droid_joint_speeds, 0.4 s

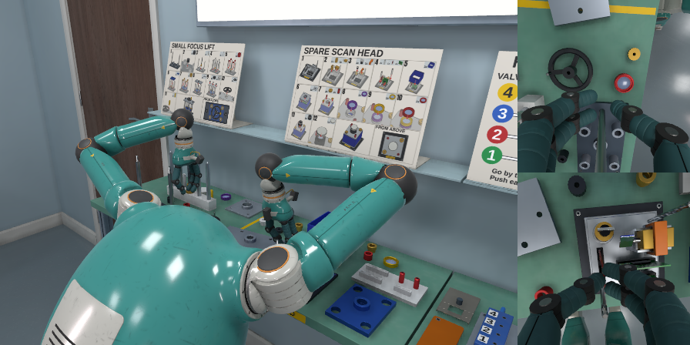R joints 143 54 -73 131 -71 94 22, 357 -57 105, 18 -8 -98, -7 -100 7, 0, tips 0 -7 145, 12 6 147, -12 7 147. L joints 120 112 -56 123 -60 105 -136, 373 354 156, 0 -1 -100, -100 2 0, 14, tips 0 16 146, 12 -15 147, -12 -15 147. Torso joints 278. Base. Camera -410 -596 651, 73 59 -34, 63 -77 0

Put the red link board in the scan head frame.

[-0.08, 0.02, 0.02, -0.11, 0.09, 0.00, -0.14, 1.00, 0.000, -0.001, 0.003, 0.000, 0.000, 0.000, 0.000, -0.003, -0.001, 0.00, 0.00, 0.00, 0.00, 0.00, 0.00, 0.00, 0.89, 0.000, 0.000, 0.000, 0.000, 0.000, 0.000, 0.000, 0.000, 0.000, 0.000, 0.000, 0.000, 0.000]
